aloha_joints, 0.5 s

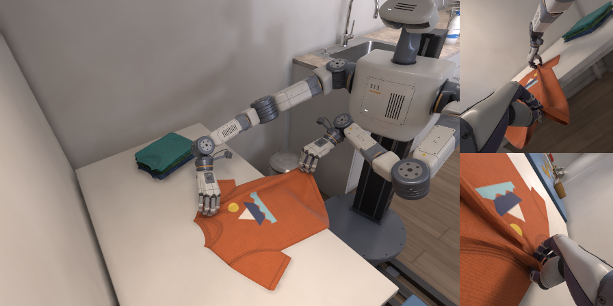R joints 72 28 -57 31 100 -62 -88, 766 -301 795, 32 -4 -95, 34 94 8, 21, tips 14 32 122, 20 69 125, 4 68 125, -13 66 122, -28 68 109. L joints 69 -2 -100 118 9 -103 96, 391 -150 822, 35 -11 -93, -89 27 -37, 0, tips 16 -42 125, 22 -54 127, 6 -52 126, -12 -47 122, -28 -49 109. Torso joints 583. Base. Camera 1179 300 1567, -54 -60 -59, -70 71 -8
[1.203, -0.026, -1.739, 2.068, 0.156, -1.804, 1.667, 0.00, 0.016, -0.042, 0.125, 0.022, -0.054, 0.127, 0.006, -0.052, 0.126, -0.012, -0.047, 0.122, -0.028, -0.049, 0.109, 1.248, 0.497, -1.000, 0.547, 1.744, -1.082, -1.530, 0.22, 0.014, 0.032, 0.122, 0.020, 0.069, 0.125, 0.004, 0.068, 0.125, -0.013, 0.066, 0.122, -0.028, 0.068, 0.109, 0.583, 0.000, 0.000, 0.000]

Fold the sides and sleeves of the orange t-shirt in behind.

[1.203, -0.026, -1.738, 2.064, 0.158, -1.800, 1.666, 0.00, 0.021, -0.083, 0.100, 0.018, -0.027, 0.113, 0.005, -0.040, 0.119, -0.012, -0.047, 0.122, -0.028, -0.049, 0.109, 1.240, 0.482, -0.966, 0.491, 1.779, -1.095, -1.596, 0.27, 0.015, 0.027, 0.124, 0.021, 0.069, 0.126, 0.004, 0.066, 0.125, -0.013, 0.062, 0.122, -0.028, 0.066, 0.109, 0.583, 0.000, 0.000, 0.000]
